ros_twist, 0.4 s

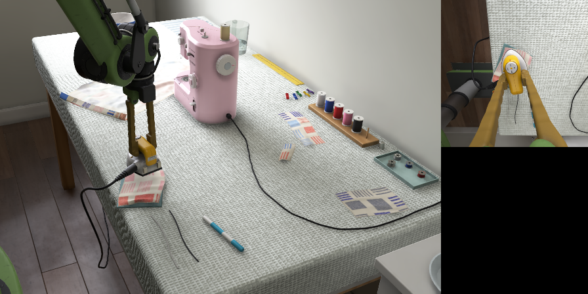R 485 371 113, 0 0 -100, 98 21 0, 30. Camera 174 -640 753, 39 76 -52, 90 -44 2

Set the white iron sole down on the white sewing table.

twist: {linear: {x: 0.052, y: 0.170, z: -0.001}, angular: {x: 0.00, y: 0.01, z: 0.04}}
gripper: {position: 0.000}
